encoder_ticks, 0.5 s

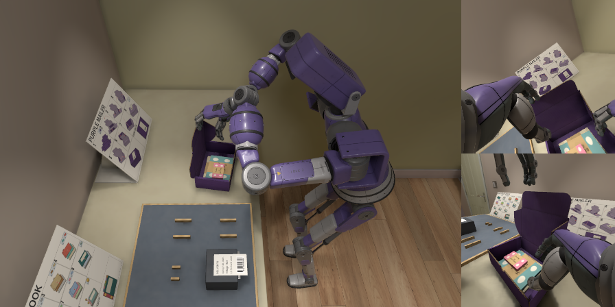R joints 137 70 -146 117 -54 3 174, 453 -182 967, -2 54 -84, 94 30 17, 45, tips 15 17 124, 21 77 125, 4 77 125, -13 77 122. L joints 102 12 -64 105 41 -99 69, 520 -71 1139, 14 -8 -99, -98 13 -15, 66, tips 15 -6 124, 21 -87 125, 4 -87 125, -12 -87 122. Torso joints 467. Base. Camera 447 903 2048, 0 -67 -74, -100 -1 1
3602,2845,387,3381,1431,2083,4023,45,15,17,124,21,77,125,4,77,125,-13,77,122,3206,2190,1318,3242,2514,919,2828,66,15,-6,124,21,-87,125,4,-87,125,-12,-87,122,467,0,0,2048

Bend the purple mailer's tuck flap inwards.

3607,2846,384,3382,1431,2084,4023,45,15,16,124,21,77,125,4,77,125,-13,77,122,3213,2187,1318,3222,2509,937,2817,65,15,-6,124,21,-87,125,4,-87,125,-12,-87,122,466,0,0,2048
